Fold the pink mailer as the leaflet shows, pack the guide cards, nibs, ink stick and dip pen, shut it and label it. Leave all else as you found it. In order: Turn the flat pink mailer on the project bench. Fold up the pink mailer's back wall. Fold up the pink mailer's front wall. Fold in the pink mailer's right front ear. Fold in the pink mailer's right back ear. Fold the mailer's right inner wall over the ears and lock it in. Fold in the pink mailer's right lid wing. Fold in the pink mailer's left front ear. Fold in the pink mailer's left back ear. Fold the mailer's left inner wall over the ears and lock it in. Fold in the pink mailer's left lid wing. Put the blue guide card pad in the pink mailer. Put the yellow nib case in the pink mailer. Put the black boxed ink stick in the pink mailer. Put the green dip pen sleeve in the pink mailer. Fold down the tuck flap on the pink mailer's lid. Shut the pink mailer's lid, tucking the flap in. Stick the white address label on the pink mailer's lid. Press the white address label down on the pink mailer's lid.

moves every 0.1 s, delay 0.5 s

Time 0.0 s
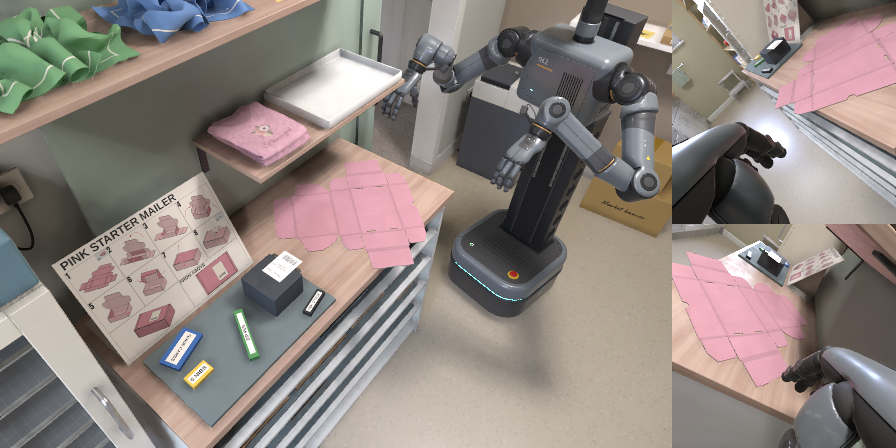C544 R561725625500600501422500437096t517487622i529606624m506607625r482607621e617736698 L634729538501600501578499562096t517513622i529394623m506393625r482393621e725728526

hold
R500497500 L500497500
R500490500e499491500 L500490500e499491500
R500482500e500482500 L500482500e500482500
R501478500e500478500 L501478500e500478500
R501478500e500479500 L501479500e500479500
R500483500e502481501 L500483500e502481501
R499491500e502488501 L500491500e502488501
L500498500
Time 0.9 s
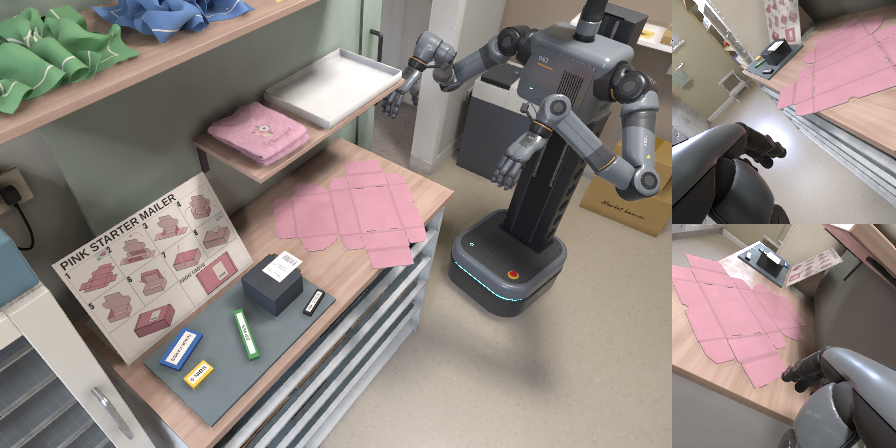C544 R561722625500600501422500437096t517487622i529606624m506607625r482607621e616734698 L634726538501600501578499562096t517513622i529394623m506393625r482393621e725727526

hold
hold
hold
hold
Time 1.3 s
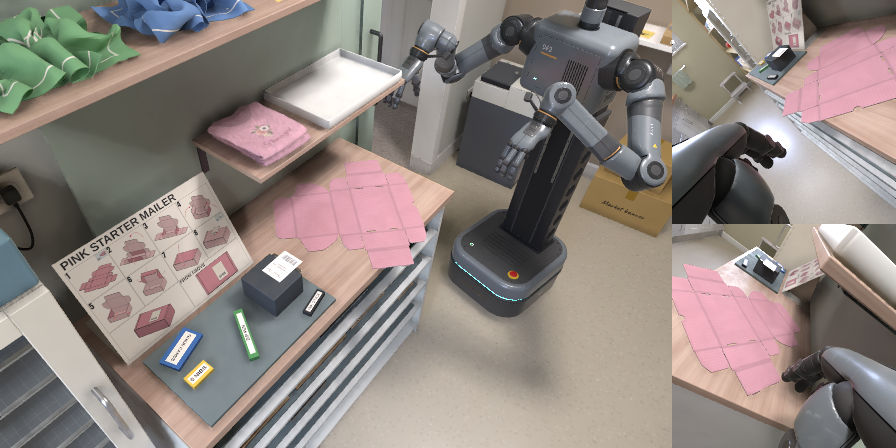C544 R561713625499600501422500437096t517487622i529606623m506607625r482607621e616725698 L634717538500600501578499562096t517513622i529394623m506393625r482393621e725717526

B499500504
B497500512
B495500525
R502499499 B492500537
L502500499 B490500547
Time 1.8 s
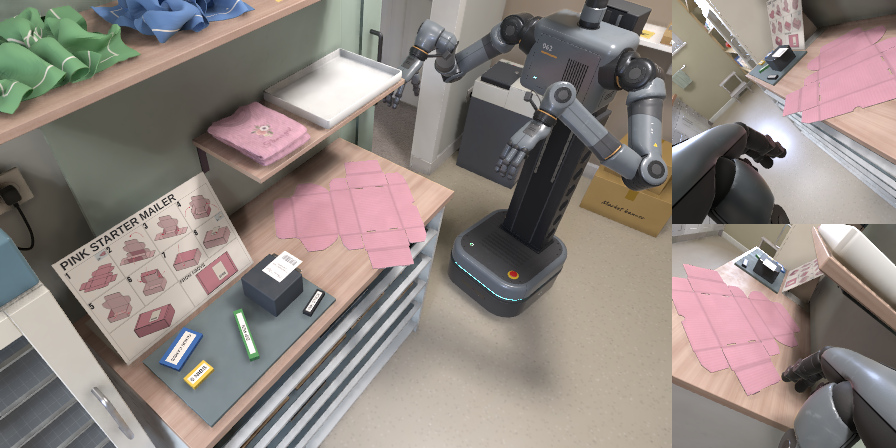C544 R561713625500600501422500437096t517487622i529606623m506607625r482607621e617724698 L634717538501600501578499562096t517513622i529394623m506393625r482393621e725717526

B488499555
R501499499 L502499500 B487499562
B485499569
B484499573
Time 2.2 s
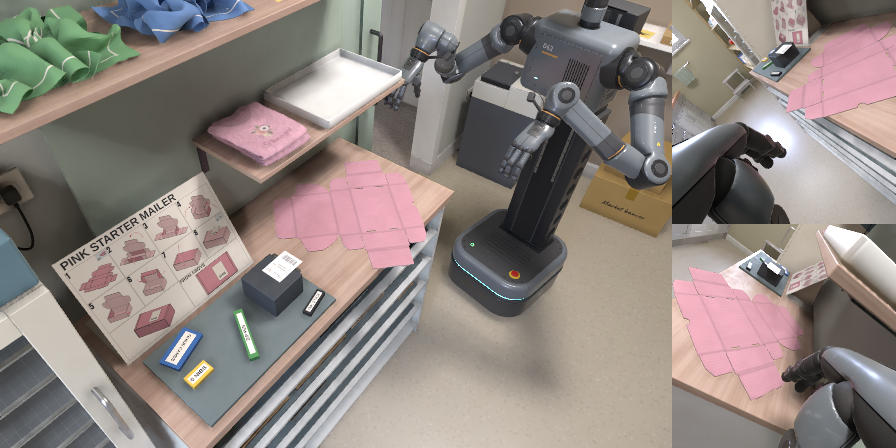C544 R562713621500600501424500435096t517487622i529606623m506607625r482607621e616724695 L638717537501600500576499565096t517513622i529394623m506393625r482393621e730717527

L501500500 B483499577
B483499577
B483499577
B484499576
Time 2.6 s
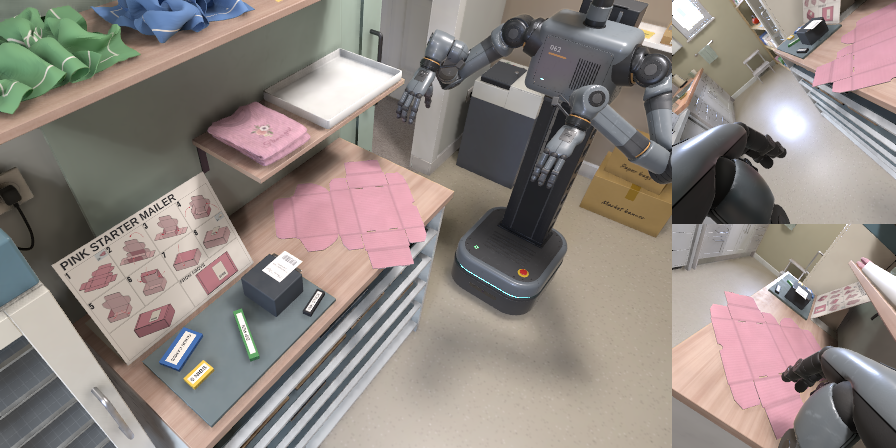C544 R572713600500600501436500423096t517487622i529606623m506607625r482607621e611724683 L660717530501600501564499577096t517513622i529394623m506393625r482393621e752717536

B485499571
B486499565
B487499559
B489499550
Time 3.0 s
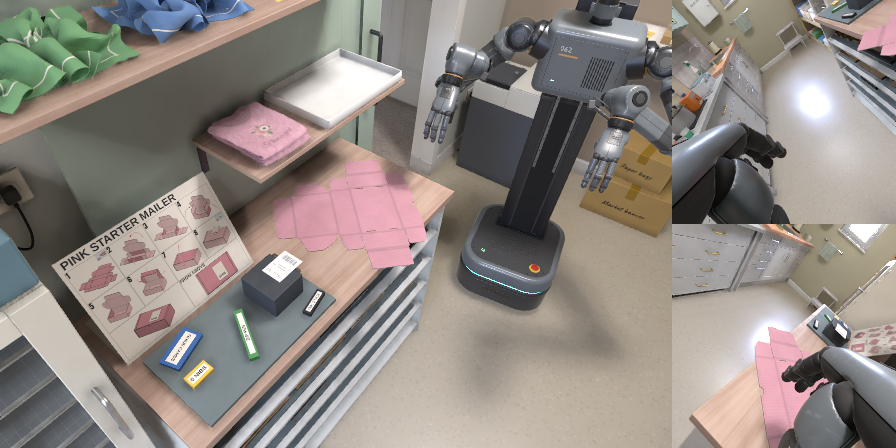C544 R589713575499600501455500411096t517487622i529606623m506607625r482607621e609724664 L692717526500600501545499589096t517513622i529394623m506393625r482393621e780717553

B490499540
L498500500 B493499529
R498500501 B496500518
B499500508
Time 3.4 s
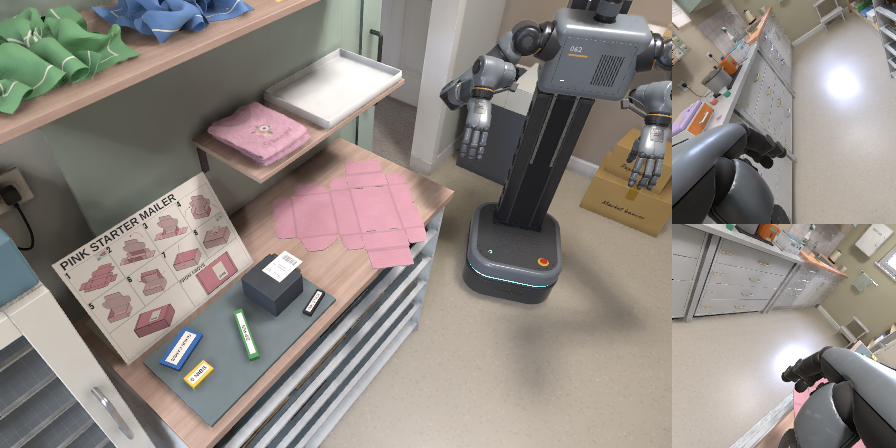C544 R612713555499600500476500403096t517487622i529606623m506607625r482607621e611724646 L722717529500600501525499597096t517513622i529394623m506393625r482393621e802717575

R498501500 L498500499 B502500501
B506500498
B510500497
B515499496
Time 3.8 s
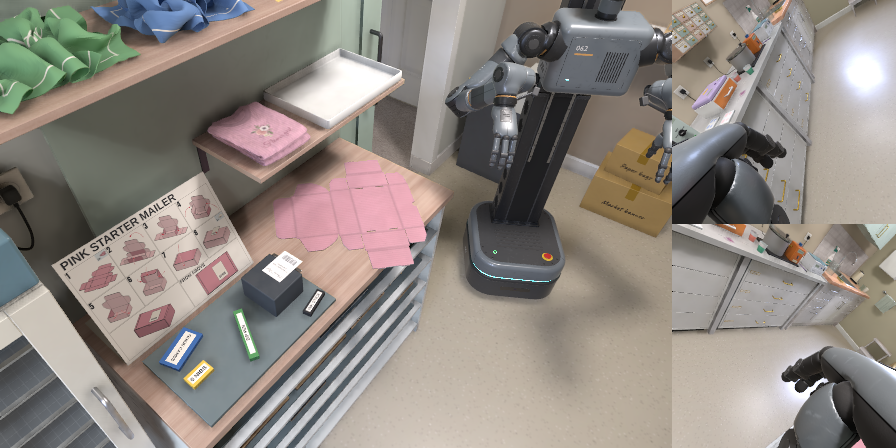C544 R627713546499600500489500401096t517487622i529606623m506607625r482607621e614724636 L739717535500600501512499599096t517513622i529394623m506393625r482393621e813717591

B519499494
B524499494
B528499495
B532500494
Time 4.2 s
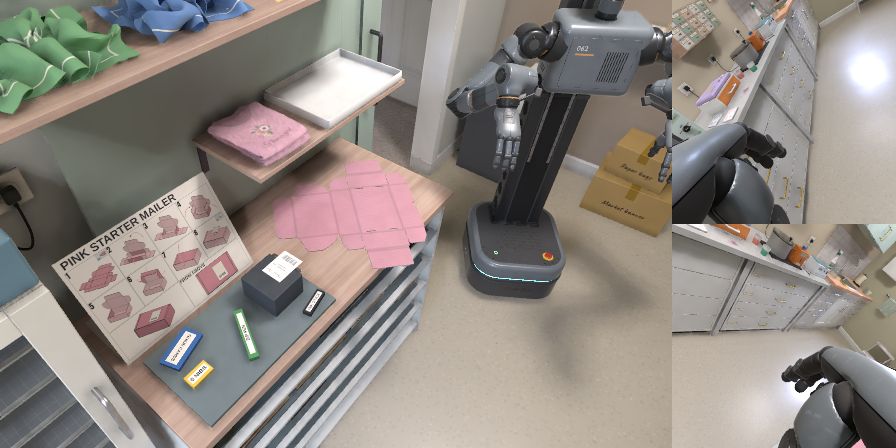C544 R627713544499600500490500401096t517487622i529606623m506607625r482607621e615724634 L740717535500600501511499599096t517513622i529394623m506393625r482393621e813717591

B536499492
B539499489
B544499488
B547499490
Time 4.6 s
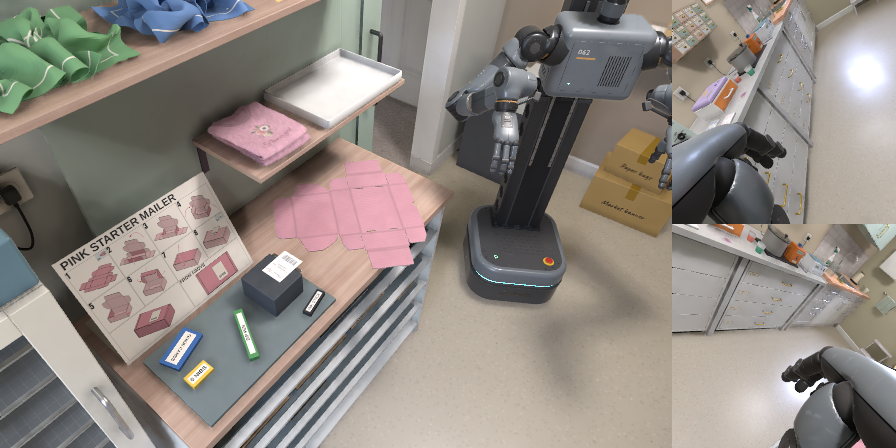C544 R624713538499600500488500401096t517487622i529606623m506607625r482607621e613724628 L736717526500600501513499599096t517513622i529394623m506393625r482393621e811717581

B550499488
B554499486
B557499485
B560499484
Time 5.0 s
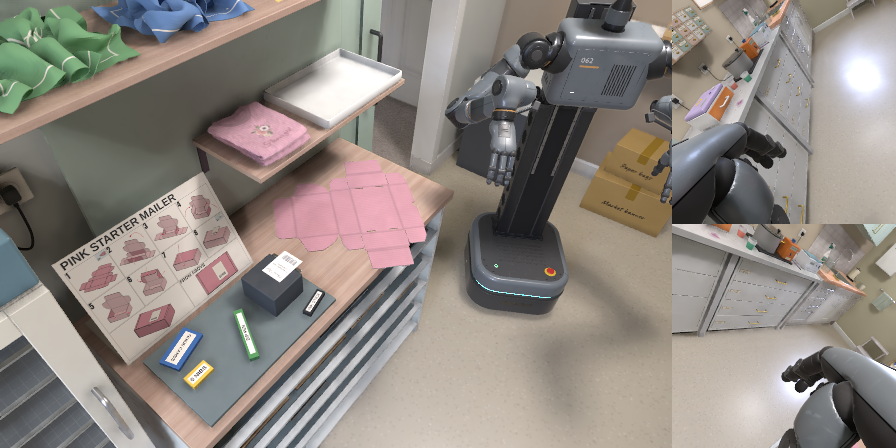C544 R619713526499600500485500401096t517487622i529606623m506607625r482607621e610724616 L731717510500600501516499599096t517513622i529394623m506393625r482393621e806717562

B561499483
L500500500 B564499483
B566499482
B568499481
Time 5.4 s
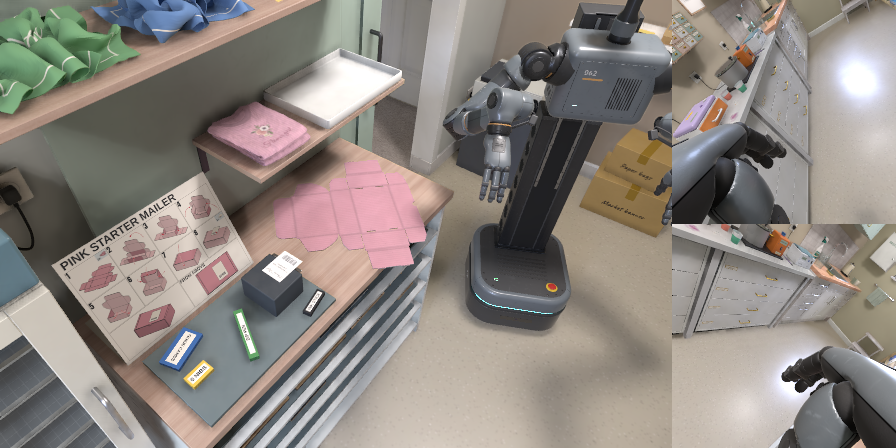C544 R610713508499600500481500402096t517487622i529606623m506607625r482607621e606724599 L722717488500600501519499598096t517513622i529394623m506393625r482393621e800717537

B570499480
B571498480
B573498480
L499500500 B573499481
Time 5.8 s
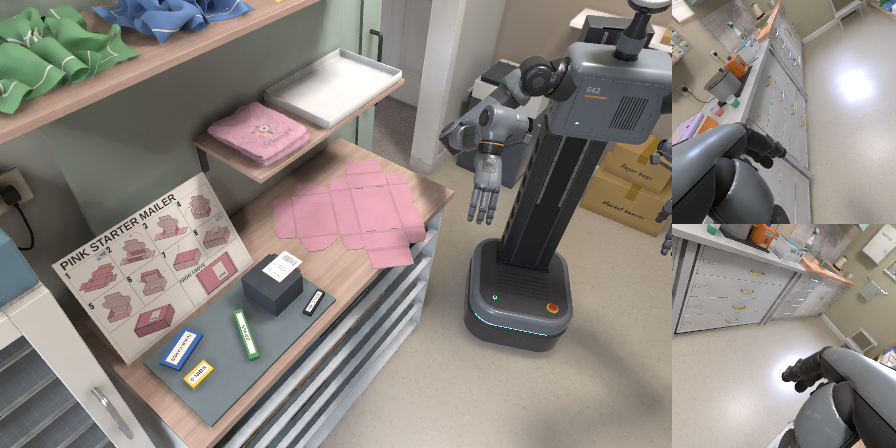C544 R599713487499600500476500403096t517487622i529606623m506607625r482607621e599724578 L709717461500600501525499597096t517513622i529394623m506393625r482393621e789717506

B574499482
B574498479
B573498478
B574498481
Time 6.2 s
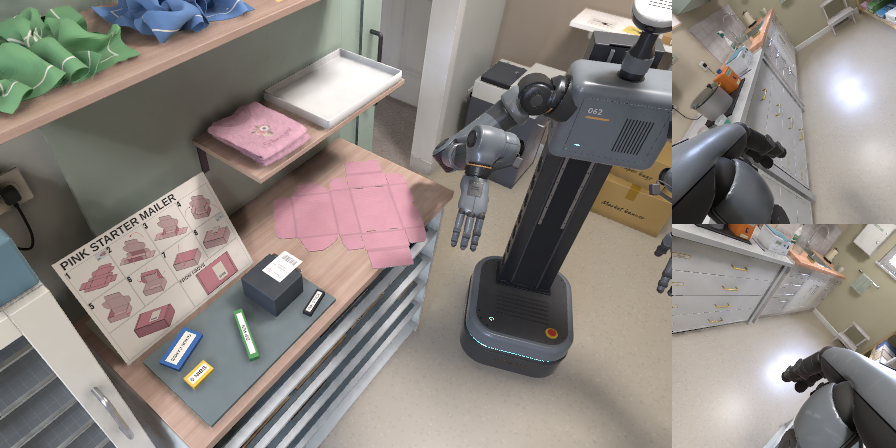C544 R587713466499600500471500404096t517487622i529606623m506607625r482607621e590724555 L695717435500600501530499596096t517513622i529394623m506393625r482393621e776717472

B573499482
B573499481
L501500500 B572499481
L500500500 B571499480
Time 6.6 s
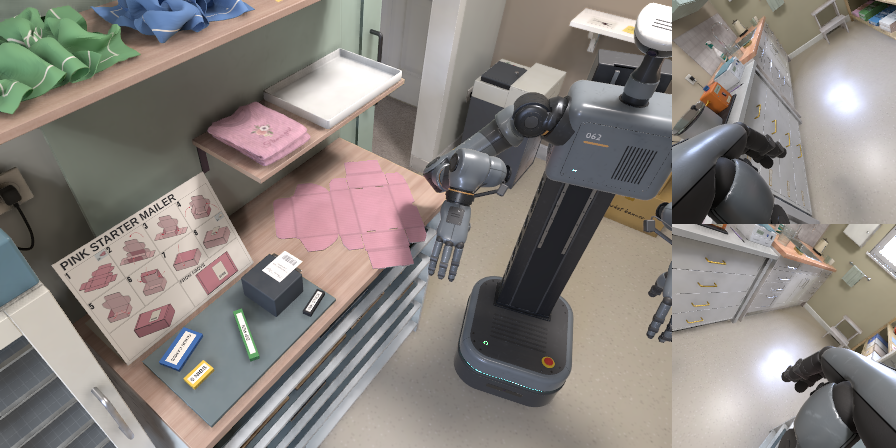C544 R568713440499600501464500407096t517487622i529606623m506607625r482607621e579724531 L674718401500600501536499593096t517513622i529394623m506393625r482393621e759717436

B569499481
B567499481
B564499482
B563499483
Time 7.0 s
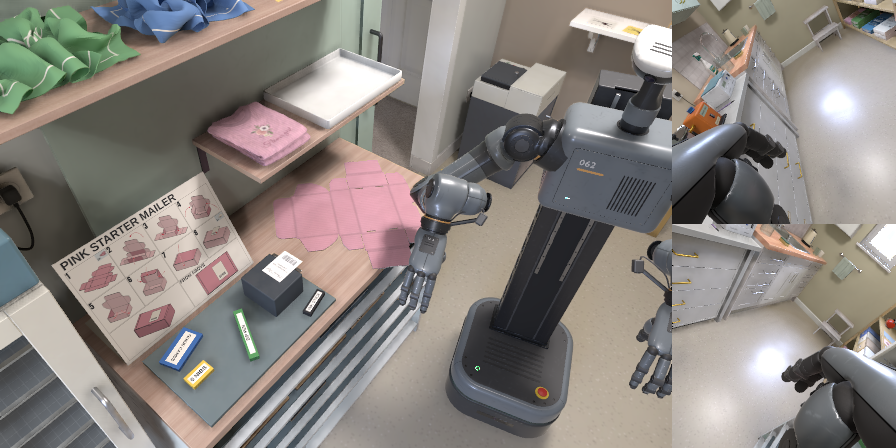C544 R550713418499600500458500409096t517487622i529606623m506607625r482607621e567724508 L654717373500600501542499591096t517513622i529394623m506393625r482393621e741717402

B559499484
B557499485
B553499485
B551499486
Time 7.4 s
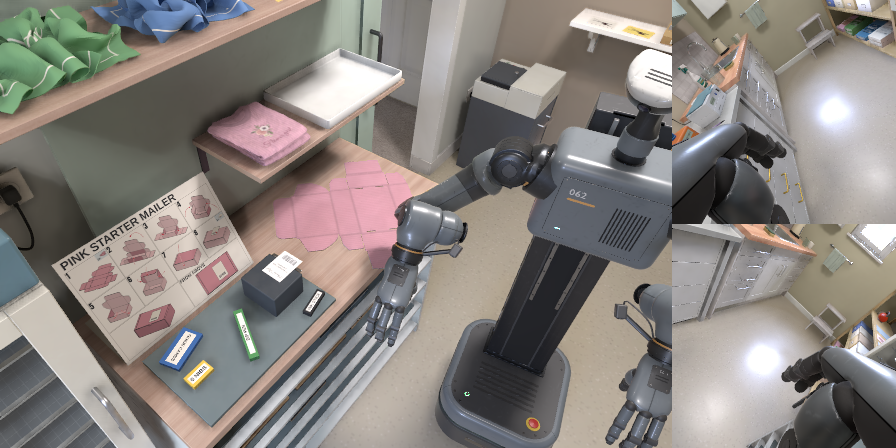C544 R532713398499600501453500412096t517487622i529606623m506607625r482607621e554724487 L632718347500600501547499588096t517513622i529394623m506393625r482393621e721717371

B548499487
B544499489
B541499490
B536499491
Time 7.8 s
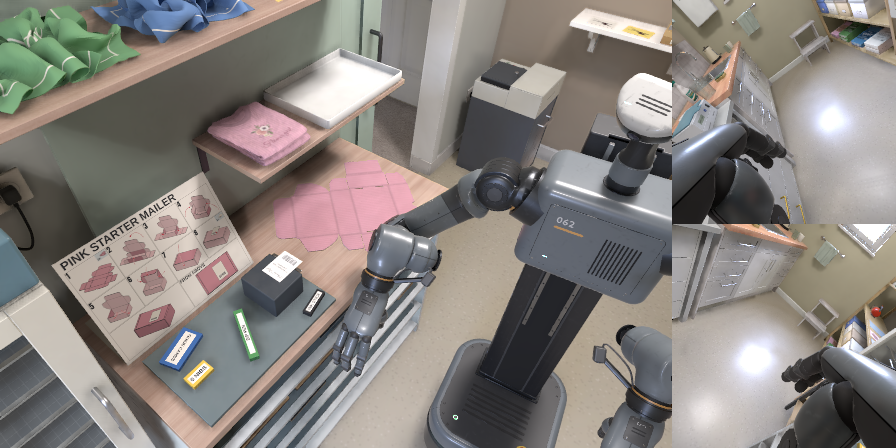C544 R515713382499600501449500414096t517487622i529606623m506607625r482607621e542724469 L613718325500600501552499586096t517513622i529394623m506393625r482393621e703717345

B532499492
B528500494
B524500496
B520500496
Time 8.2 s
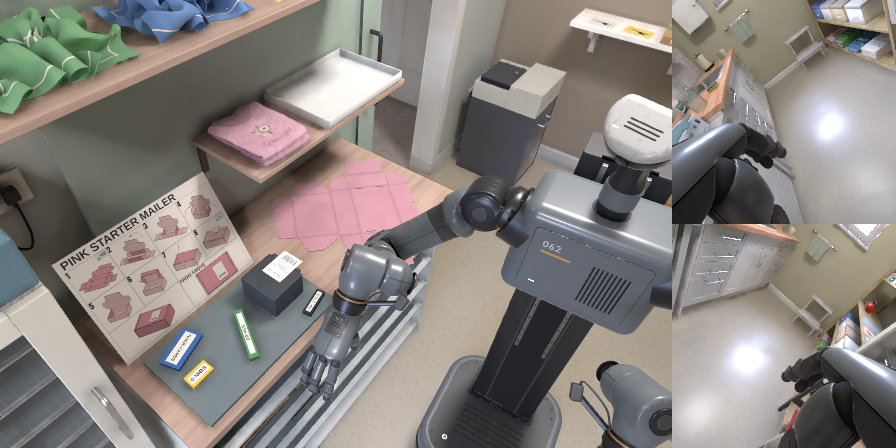C544 R501713370499600501445500417096t517487622i529606623m506607625r482607621e532724456 L596717309500600501555499583096t517513622i529394623m506393625r482393621e687717325

B515500496
B511500497
B507500497
hold
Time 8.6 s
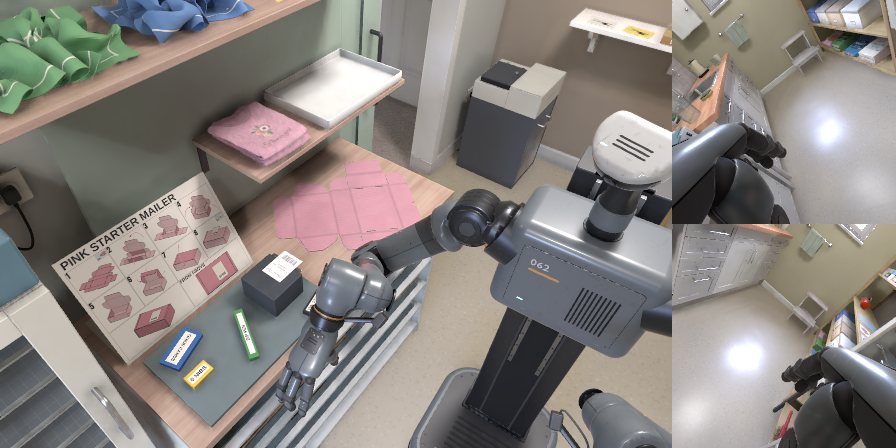C544 R491713362500600501443500418096t517487622i529606623m506607625r482607621e524724447 L584718298500600501558499582096t517513622i529394623m506393625r482393621e676717311

B500500494
B500500489
B500500482
B501500477
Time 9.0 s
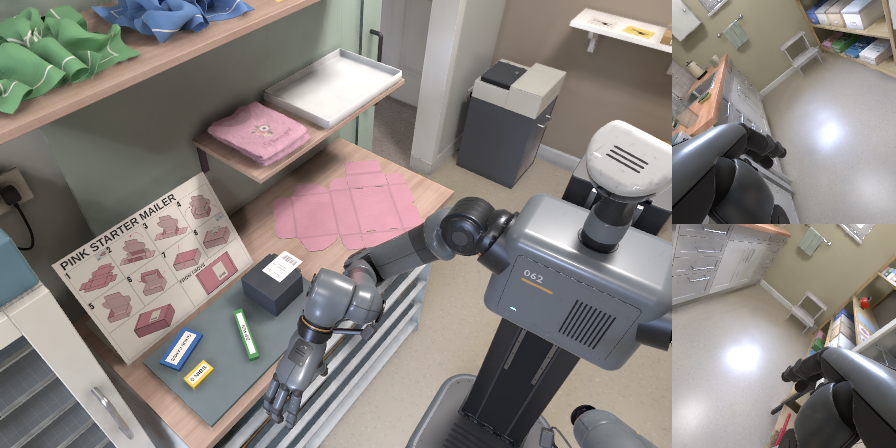C544 R486713357500600501442500419096t517487622i529606623m506607625r482607621e520724442 L579718292500600501558499581096t517513622i529394623m506393625r482393621e671717305

B501500472
B502500467
R500500501 B502500462
B502500457
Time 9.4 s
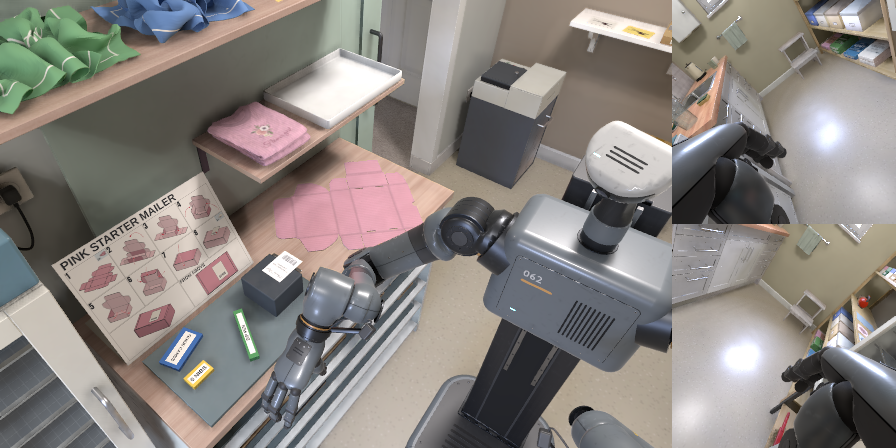C544 R485713358499600501441500419096t517487622i529606623m506607625r482607621e520724442 L578717293500600501560499580096t517513622i529394623m506393625r482393621e669717304

L499500501 B502500452
R500500501 B502500446
B503500442
B503499439
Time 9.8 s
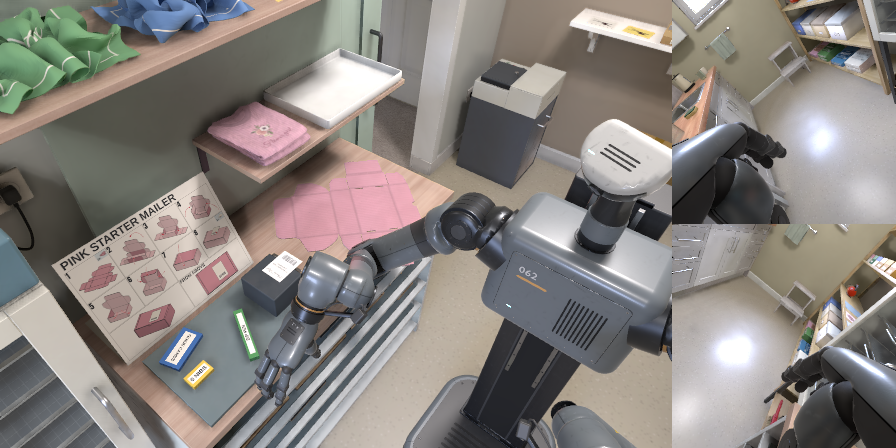C544 R481713369499600501434500424096t517487622i529606623m506607625r482607621e523724451 L568717297500600501566499575096t517513622i529394623m506393625r482393621e660717300

B503499435
B503499431
B503499428
B503499425
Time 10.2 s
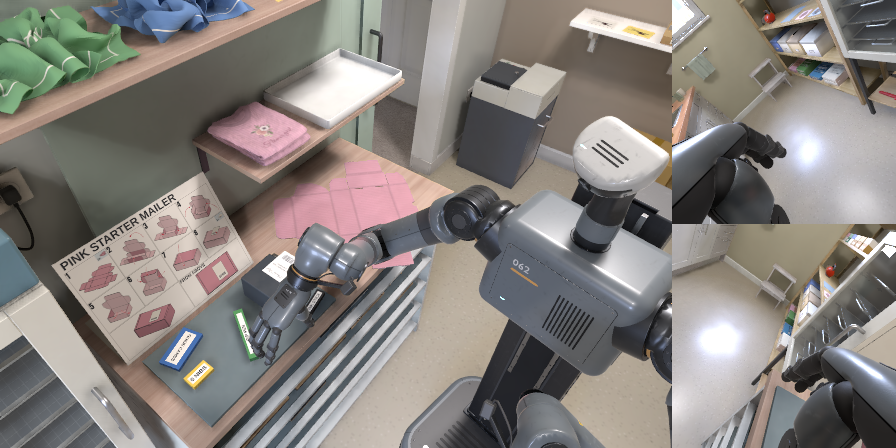C544 R476713390500600501424500435096t517487622i529606623m506607625r482607621e529724465 L551717306500600501576499565096t517513622i529394623m506393625r482393621e643717296

B503499422
R501500501 B503499420
L500499501 B504499419
B504499417
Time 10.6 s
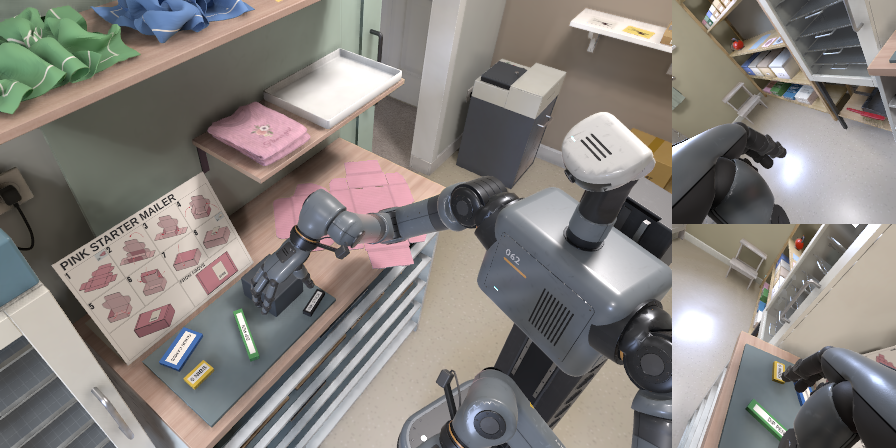C544 R474713419500600501413500451096t517487622i529606623m506607625r482607621e541724482 L531718321501600501588499548096t517513622i529394623m506393625r482393621e619717294

B504499416
B503499416
B503499416
R501499500 B503499416
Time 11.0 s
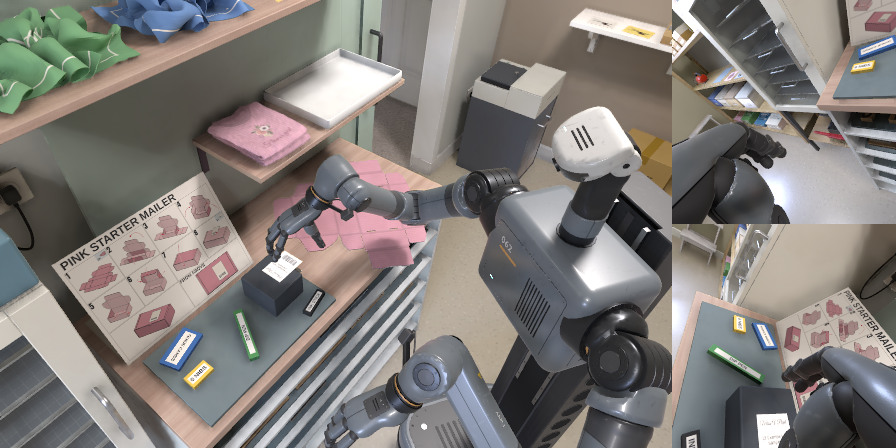C544 R480713454500600501404500473096t517487622i529606623m506607625r482607621e560724498 L511718345501600500596499526096t517513622i529394623m506393625r482393621e590717297

B503499417
B503499419
B504499421
B503499422
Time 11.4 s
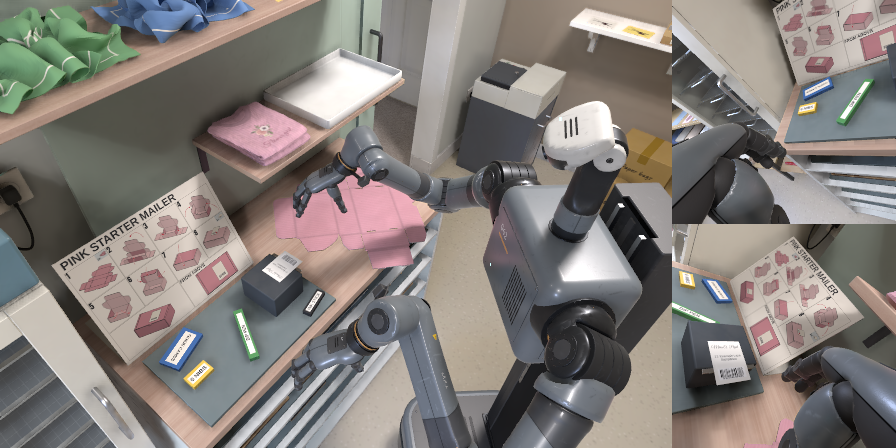C544 R494713489500600501400500499096t517487622i529606623m506607625r482607621e583724511 L497717376501600500600499501096t517513622i529394623m506393625r482393621e561717309

B503499425
B503499428
L500500499 B503499430
B502499434
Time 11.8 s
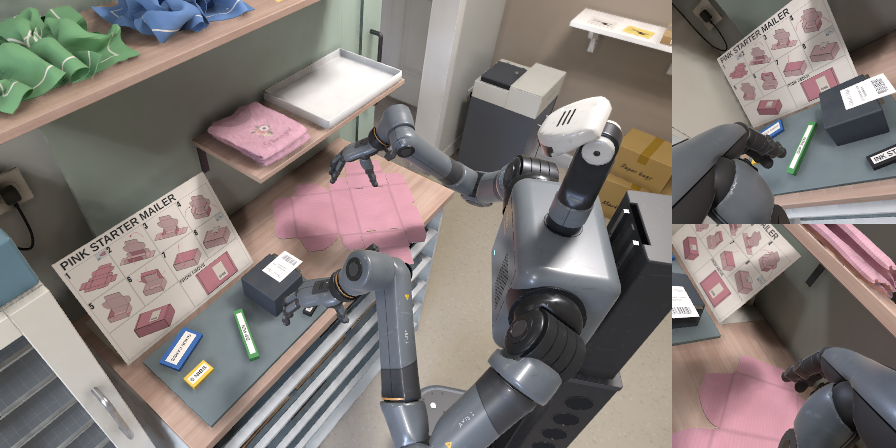C544 R518713518500600501403500524096t517487622i529606623m506607625r482607621e609724517 L492717408501600500597499475096t517513622i529394623m506393625r482393621e536717328

B502499437
B502499443
R499500499 B502499447
B501499452
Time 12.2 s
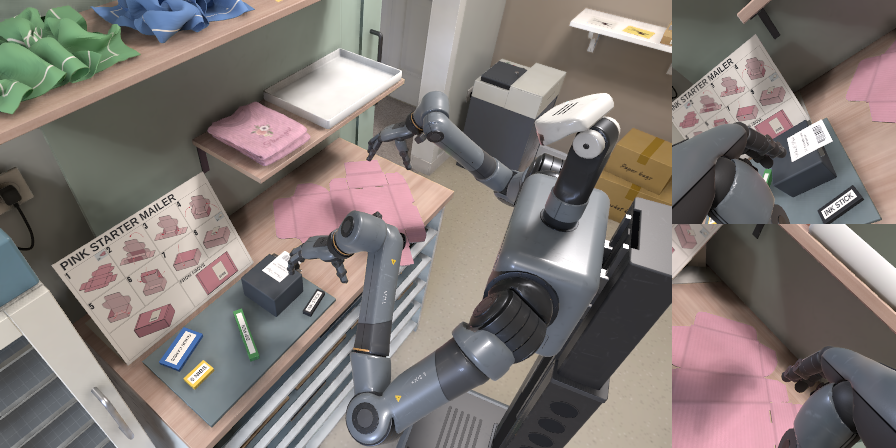C544 R541713537500600501410500544096t517487622i529606623m506607625r482607621e633724517 L493717435501600500590499456096t517513622i529394623m506393625r482393621e518717350

B501499456
B501499460
R500499500 L500500499 B501499466
B501499472
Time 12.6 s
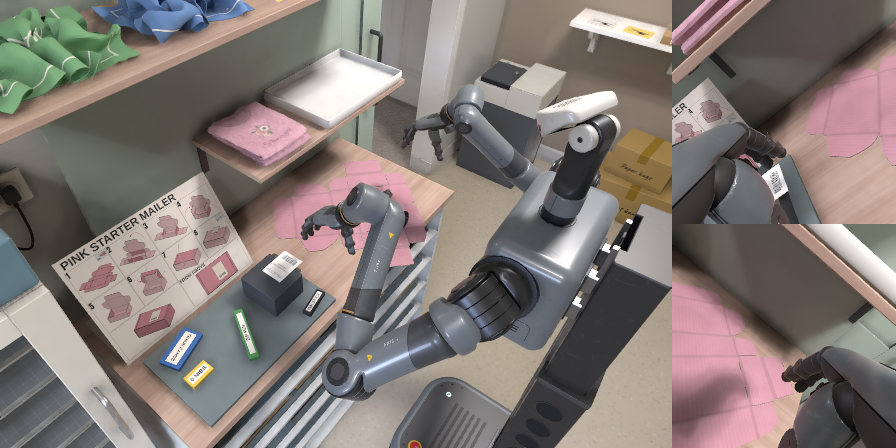C544 R571713551501600500422500563096t517487622i529606623m506607625r482607621e653724512 L501717462501600499578499437096t517513622i529394623m506393625r482393621e508717370

B501499478
R499500499 B501499483
R498500499 L499500499 B500499490
B499499495
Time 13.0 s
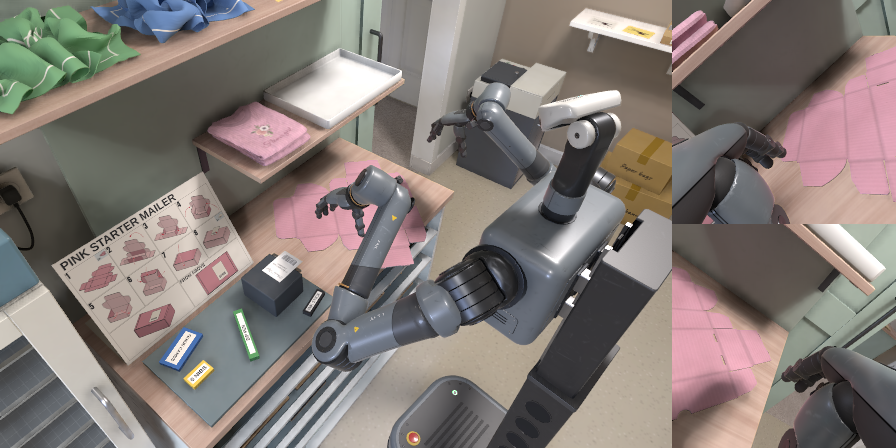C544 R590713557501600500431500573096t517487622i529606623m506607625r482607621e666724507 L508717478501600499568499427096t517513622i529394623m506393625r482393621e503717386

hold
L500499499
hold
hold
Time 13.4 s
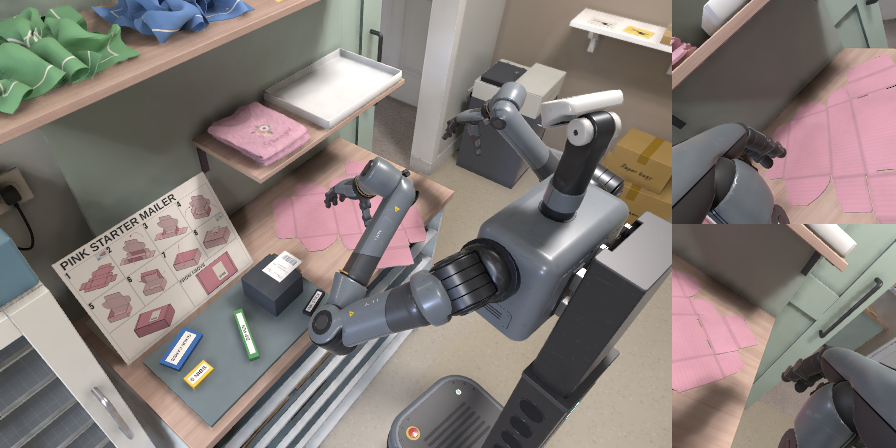C544 R600713559501600500437500578096t517487622i529606623m506607625r482607621e673724503 L513717486501600499563499422096t517513622i529394623m506393625r482393621e501717395

hold
hold
B500500500
Lt511493502i501495498m500498500
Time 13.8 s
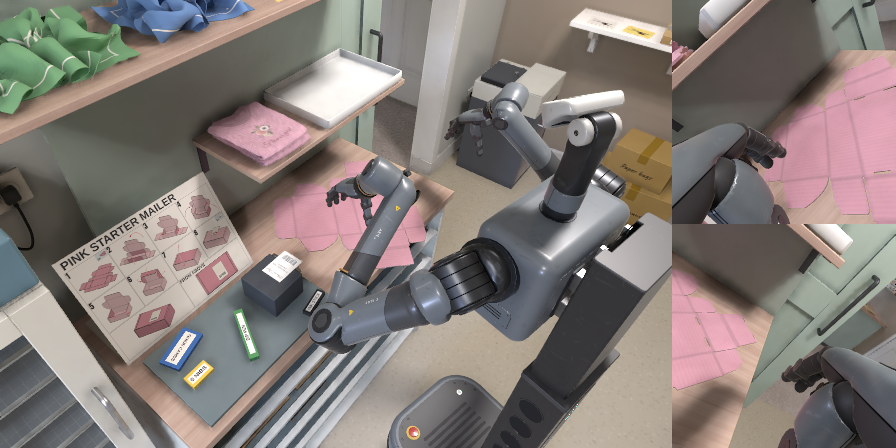C544 R601713558501600500437500578096t517487622i529606623m506607625r482607621e673724503 L514717486501600500562499422096t517513622i529394623m506393625r482393621e501717395

Lt542468500i501488494m500490498r499495498
Lt559438484i503474484m500474492r499486495
Lt546416463i504468475m500463483r497473485
Lt502413453i503476480m500467480r497471481
Li501489489m500484488r498480484
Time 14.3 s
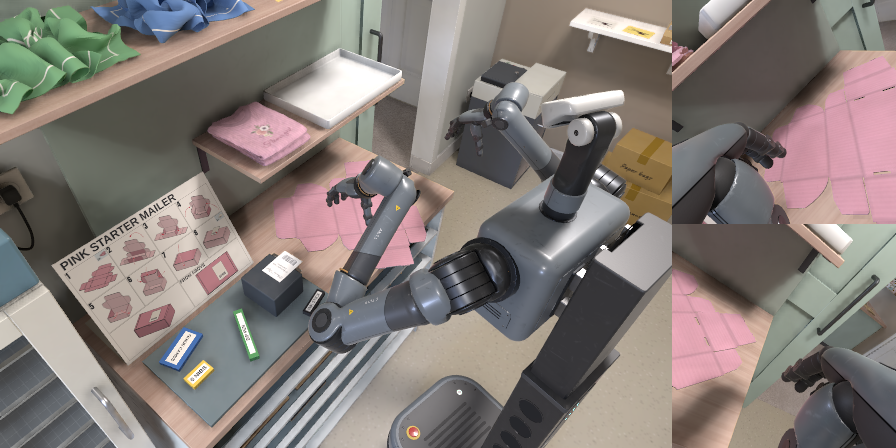C544 R601713558501600500438500578096t517487622i529606623m506607625r482607621e673724503 L514717486501600499562499422096t517513622i529394623m506393625r482393621e501717395

Lt477472484i501495495m500492492r499489489
Lt488492496
Lt495497499
Rt511507502i501505498m500502500 Lt498499500i500499499
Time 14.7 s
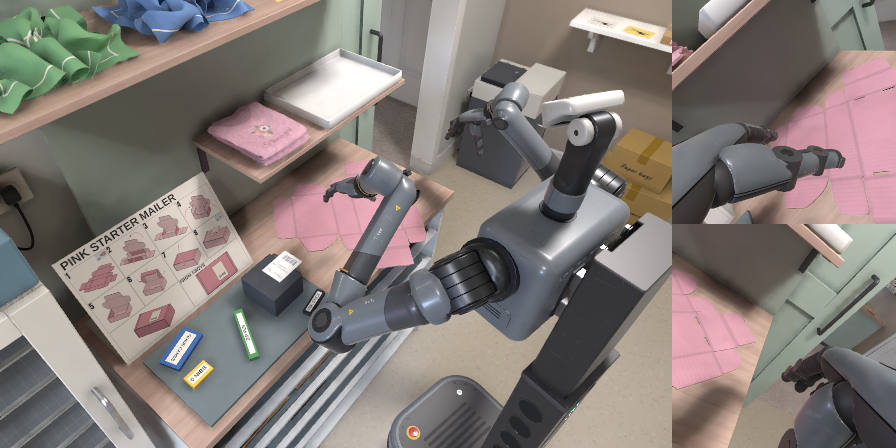C544 R601713558501600500438500578096t517487622i529606623m506607625r482607621e673724503 L514717487501600499562499422061t583441599i532366606m506360613r480372612e501717395

Rt543532500i501512494m500510498r499506498 Li500499499
Rt559562484i503526484m500522494r499514495
Rt545585463i504532475m500534486r497527485 Li500499499
Rt502587453i503524480m500531483r497529480 Li500499499
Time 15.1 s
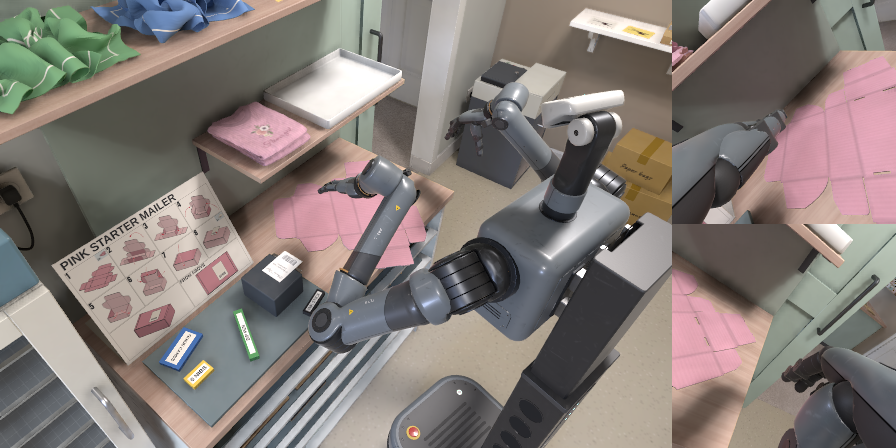C544 R601713558501600500438500578096t517487622i529606623m506607625r482607621e673724503 L514717487501600499562499422027t560398574i533360600m506348602r478357598e501717395

Rt481558466i501511489m500518488 Li500499499
Rt477528485i501505495m500510491 Li500499499
Rm500506494r500504495 Li500499499
R499501500t495503499 Li500499499
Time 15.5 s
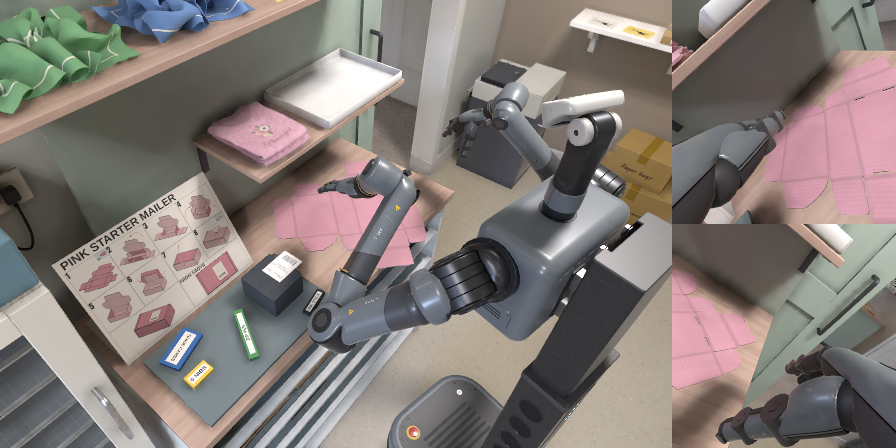C544 R601713558501600500438500578078t570529616i531623615m506624621r481617618e673724503 L514717487501600499562499422027t558397574i533359599m506347602r478356597e501717395

R484509501500496500500i500501499r500502498 L499508496500503500500
R464519502500490499500i500501499 L498518492499507500500
R454523503499488499500 L496523491499509500500
R451525503499487499500i500501499 L495523491499509499500
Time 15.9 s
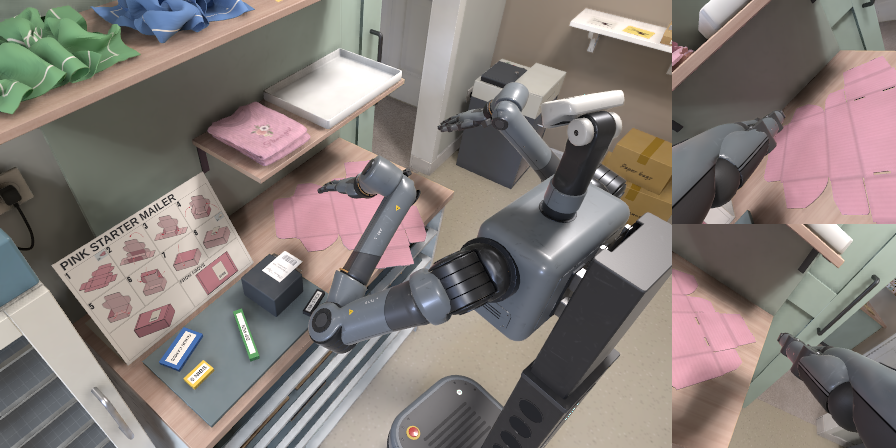C544 R601713559501600500438500578027t562601575i533639601m506650605r478642599e673724503 L514717487501600499562499422028t558397574i533358598m506347602r478356597e501717395

R452525503500487500500t501500500i500501499 L496523490499509499500
R453525503500487500500i500501499 L497523490499509500500
R453525503500487500500i500501499 L498522490499509500500
R452525503500488500500i500501499 L497523490499509499500
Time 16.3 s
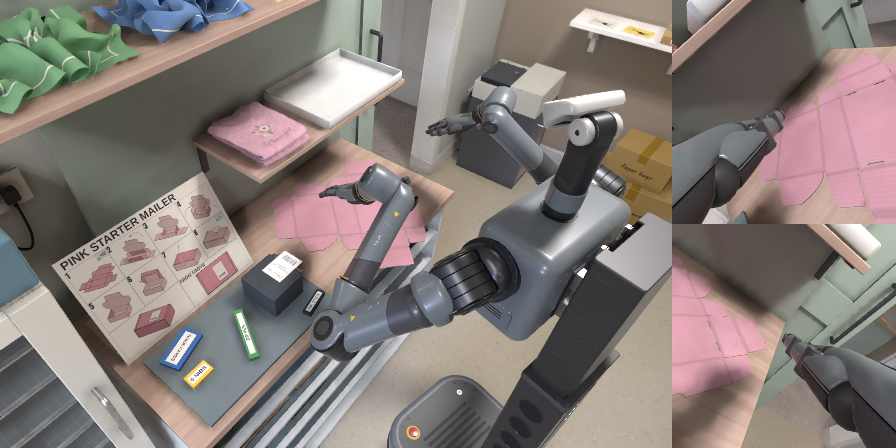C544 R591719559502600500430501572027t559603574i533641599m506653602r478644597e671724505 L514722484500600499556499417028t558397574i533357597m506347602r478356597e502717391

R452525503500488500500t499500500i500501499 L496523491499509499500
R453525503500487500500t498501500 L496523491499509500500
R453525503500487500500 L497523490499509500500
R452525503500487500500 L497523490499509500500
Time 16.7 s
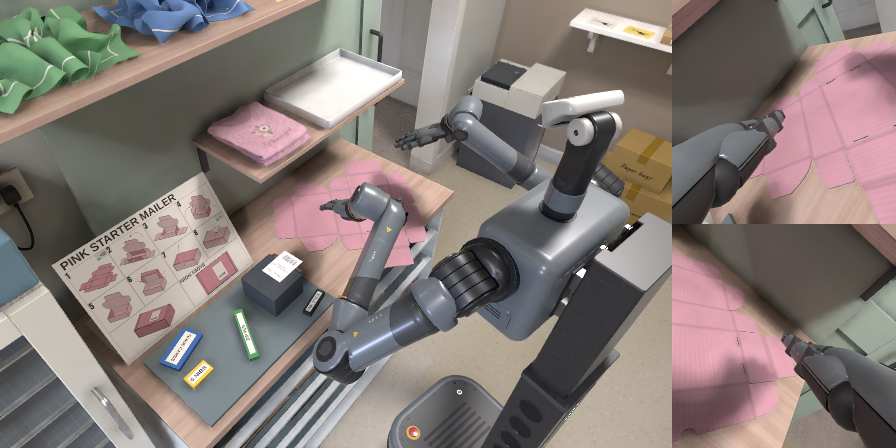C544 R570730560504600499418504557028t560603574i533642598m506653602r478644597e660723510 L512733480501600497544497410028t558397574i533357597m506347602r478356597e504719379

R452525503500487500500t500500499 L497523490499509499500
R453525503500488500500t501500500 L497522490499509499500
R452525503500488500500t500500501 L497522491499509500500
R454524504500488500500 L497522491499509500500
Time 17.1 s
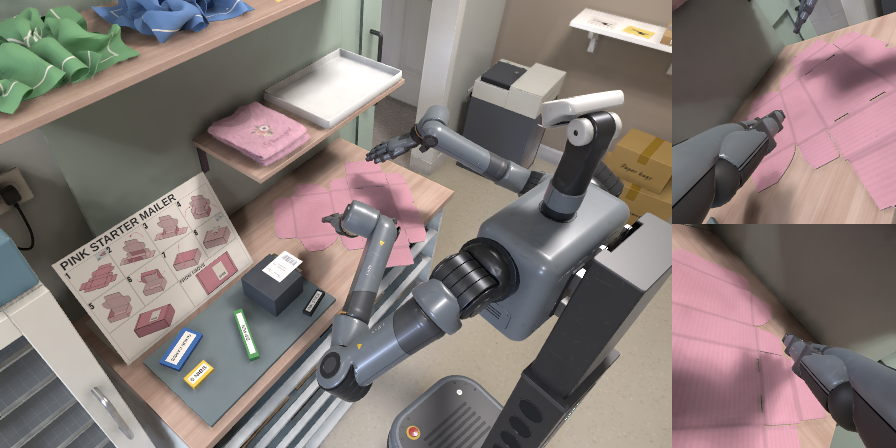C544 R550741561505600499409505540028t559603574i533643597m506653602r478644597e646721513 L511743476501600495531495405028t558397574i533357597m506347602r478356597e506718370

R469516503500492500500t499500500 L498515493500506499500
R488505500500497501500t497501500 L498506497
R498500500t495502500i500497503
R501499500t496502500i500500499
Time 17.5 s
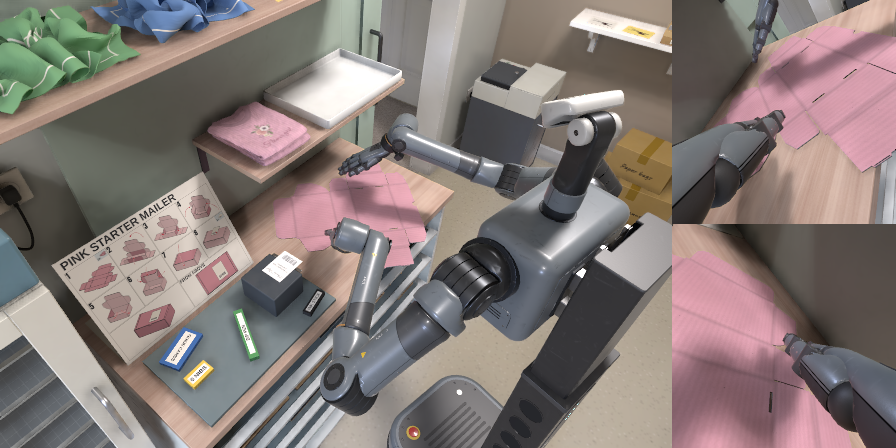C544 R529752563507600499403507522028t559603574i533643597m506653602r478644597e628716515 L509753471501600494517494402028t558397574i533357597m506347602r478356597e508716362

Rt501500500i500500499
Rt501500500i500502498
R500504499 L500503501
R501512498 L501512503
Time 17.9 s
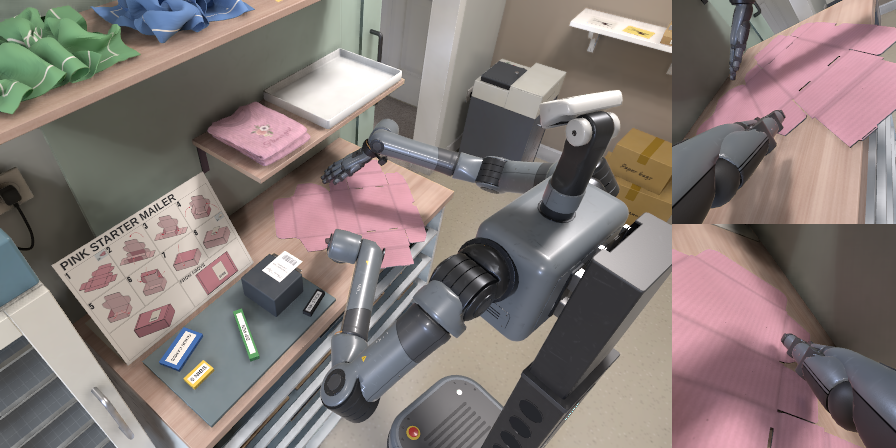C544 R518758563507600499401507512028t558603574i533643597m506653602r478644597e613709514 L508758469501600493510493401028t558397574i533357597m506347602r478356597e509715359

R502519497 L502519506
R503520495t501500500i500500499 L502520508
R504515492 L502516511
R507507486i500500499 L504508516
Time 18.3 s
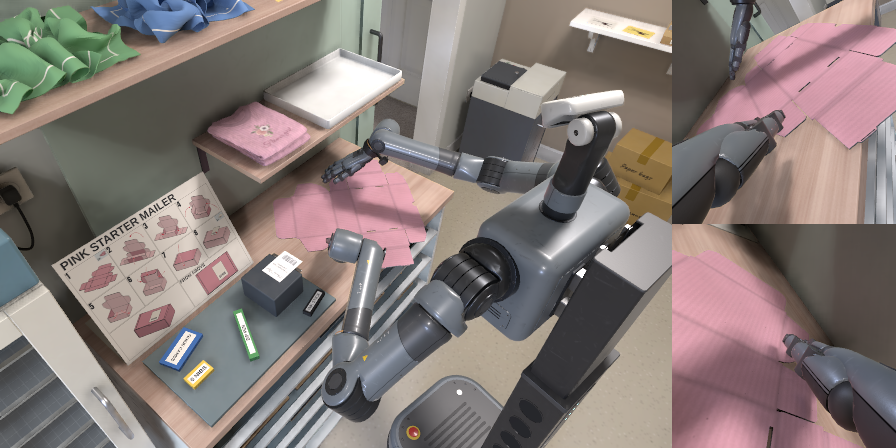C544 R518758563507600499401507512028t558603574i533643596m506653602r478644597e613709514 L509758469501600493510493401028t558397574i533357597m506347602r478356597e509715359

R512505485t497501500i500500501 L501503517499502500500i500502502
R516504495t498501500i500499502m500497503 L489503512498506500500r500500501
R519503503t500500499m500496504 L478503507498509500500m500501501
R521503507t501500500i500499500 L474503506498510500500i500500499
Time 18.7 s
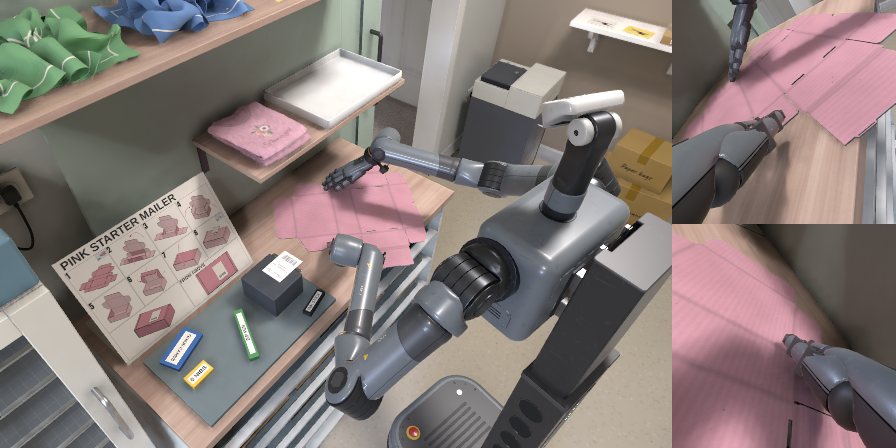C544 R519765562506600499401506513029t558603574i533643596m506654600r478644597e614712513 L509766472501600493510493401028t558397574i533357597m506347601r478356597e510718361

R522504506i500500499m500496504r500499502 L475503507498510500500i500499498r500500499
R524503504i500499501m500496504 L477503507498510500500m500501502r500501500
R526503503i500498502m500496504r500499501 L478502509498509500500r500500499
R527504502i500499502m500494508r500499501 L480501511497509500500r500500501
